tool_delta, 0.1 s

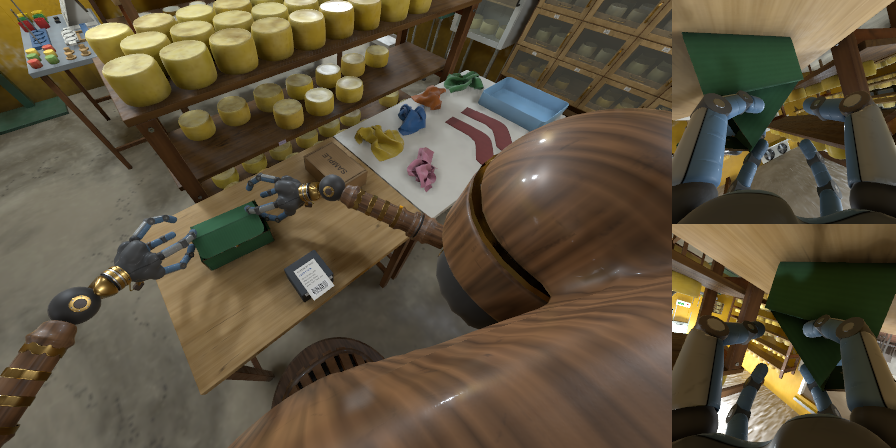R -272 678 536, -93 36 10, -25 -39 -89, 81, tips 0 -50 179, 50 0 179, 0 50 179, -50 0 179. L -484 666 391, 33 38 87, -90 40 16, 80, tips 0 50 179, 51 -1 179, 0 -50 179, -50 0 179. Base. Camera 814, 0 84 55, 100 0 0

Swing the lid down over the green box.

R501500500500500500499i501501500m501499500r500500500 L489497480494509491499t500500500i499501499m500500499r500500499 B500500500
